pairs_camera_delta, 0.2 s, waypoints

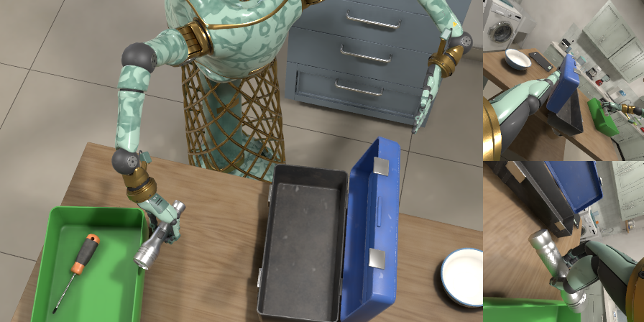R -172 157 1667, -14 70 70, 87 43 -25, 20, tips 14 21 104, 18 53 105, 4 56 105. L 358 -150 1737, -98 21 -1, -21 -94 26, 24, tips 47 -87 63, 22 -119 84, 3 -129 86. Camera 1676, -1 -50 -87

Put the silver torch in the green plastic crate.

R: position x=-66 y=+2 z=-3 rotation rx=+0.6 ry=-0.1 rz=+4.7 grip=-15 thumb thumb_x=+3 thumb_y=+32 thumb_z=-14 index index_x=-1 index_y=-21 index_z=-9 middle middle_x=+0 middle_y=-11 middle_z=-5 | L: position x=+0 y=+0 z=+0 grip=+1 thumb thumb_x=-1 thumb_y=+0 thumb_z=+0 index index_x=+0 index_y=-2 index_z=-3 middle middle_x=+0 middle_y=+0 middle_z=-1
